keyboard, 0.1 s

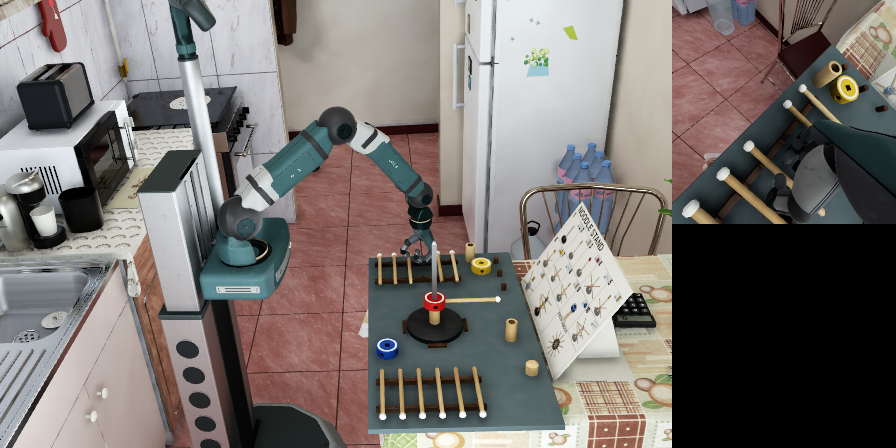R 137 1145 1748, -60 80 3, 80 60 -4, 8, tips 18 30 106, 18 64 108, 6 43 74. Base. Camera 1192, -4 50 87, 100 8 0

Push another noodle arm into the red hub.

> a2 f6
